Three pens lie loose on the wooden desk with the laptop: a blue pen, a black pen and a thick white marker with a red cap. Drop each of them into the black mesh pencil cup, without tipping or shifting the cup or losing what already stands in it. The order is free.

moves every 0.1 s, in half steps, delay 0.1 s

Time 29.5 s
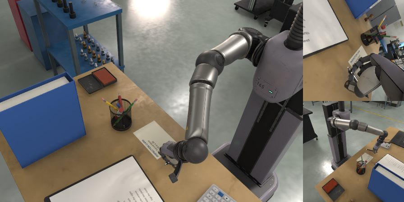C545 R523700380510599502432506573000t515528589i516546591m505536557r492534552e554634433

R439436496464468504500r500500498
R439438498462468504500t501503499m500500498r500500498
R439438500462468504500
R440440504462470504500
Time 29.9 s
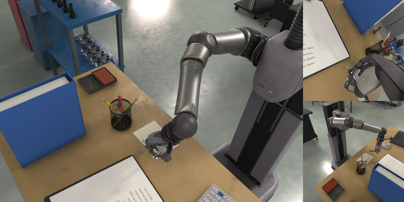C545 R512689379510598482419518556001t515528590i516546591m505536555r492534549e547625445

R438440506460470503500m500501499r500501499e461480582
R438440506460472503500e464490585
R437438511460472503500
R437438513458474503500
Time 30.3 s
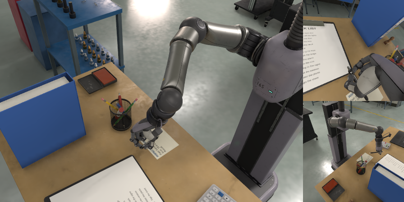C545 R501679379513591461411528536001t515528590i516546591m505537554r492535548e541622459

R436438517458474505500
R437438521458476505500
R437436525456478505500
R440436528456478503500
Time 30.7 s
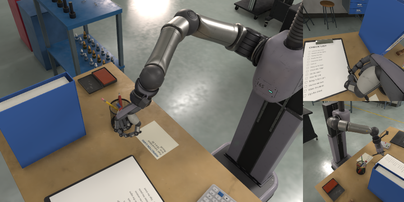C545 R489668382518580442406532515001t515528590i516546591m505537554r492535548e537623473

R441436536454480504500
R443436544454482506500
R448436553455484508500e488542573
R453438561455486508500
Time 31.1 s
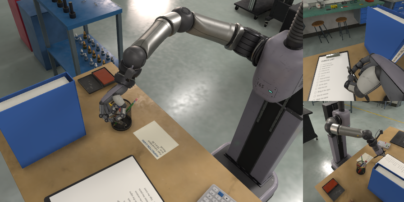C545 R479657389524562425405530495001t515528590i516546591m505537554r492535548e535629485

R459442572453488510500
R469444580453490512500
R480450588454492514500
R492456595454494516500
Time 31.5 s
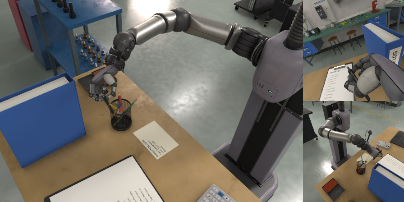C545 R473647402526541412404521482001t515528590i516546591m505537554r492535548e535636499

R504466597457498519500
R514478593463500518500i501496498r500501499
R520488580472502515500t501504499i501495497m500501499
R519496564483502509500t501503500i501496498
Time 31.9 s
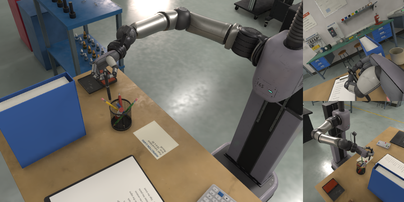C545 R474642417523522405403505478002t515528590i516546591m505537554r492536548e541644515

R515500538491500506500
Rt500503499
hold
hold
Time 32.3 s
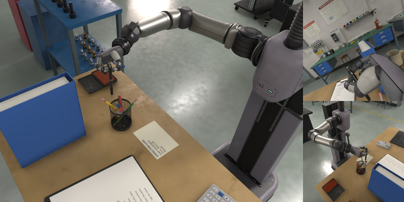C545 R476642422522519404402502478002t515528590i516546591m505538553r492536547e543646520

hold
R503514504504502499500
R503532508506504497500
R503550508508504497500
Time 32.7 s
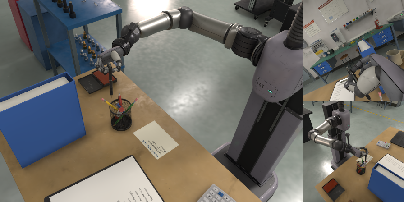C545 R476644423521520404402503479002t515528590i516546591m505538553r492536547e544646520

R503560506506504497500
R502568502
R502570500
R502572500
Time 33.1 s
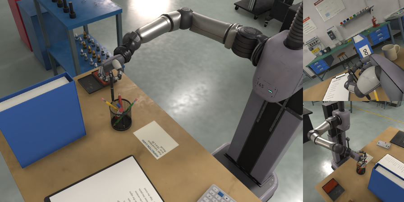C545 R476655424520522405402505481002t515528590i516546591m505538553r492536547e544648521

R502570500
R500560500
R502548500
R502528500
